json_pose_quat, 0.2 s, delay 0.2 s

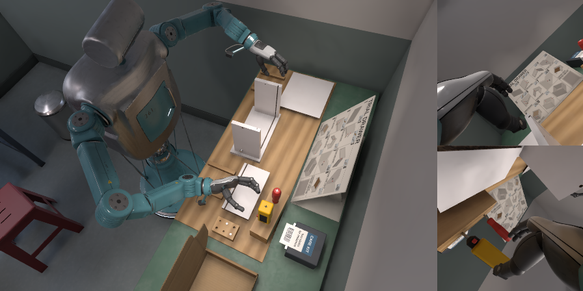R 619 -171 185, 96 -27 1, 27 96 0, 70, tips 15 5 124, 21 90 125, 4 89 125. L 519 305 305, 49 -9 -87, -85 15 -50, 66, tips 15 -6 125, 21 -87 125, 4 -87 125. Base. Camera 790 -505 1172, -32 42 -85, 89 45 -11
{"right": {"position": [0.619, -0.171, 0.185], "rotation": [0.703, 0.096, 0.698, -0.095], "gripper": 0.070, "thumb": [0.015, 0.005, 0.124], "index": [0.021, 0.090, 0.125], "middle": [0.004, 0.089, 0.125]}, "left": {"position": [0.519, 0.305, 0.305], "rotation": [0.165, -0.623, 0.739, -0.198], "gripper": 0.066, "thumb": [0.015, -0.006, 0.125], "index": [0.021, -0.087, 0.125], "middle": [0.004, -0.087, 0.125]}, "base": [0.000, 0.000, 0.000]}

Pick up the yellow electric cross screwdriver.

{"right": {"position": [0.639, -0.177, 0.184], "rotation": [0.702, 0.101, 0.698, -0.099]}, "left": {"position": [0.519, 0.305, 0.304], "thumb": [0.015, -0.007, 0.124]}}
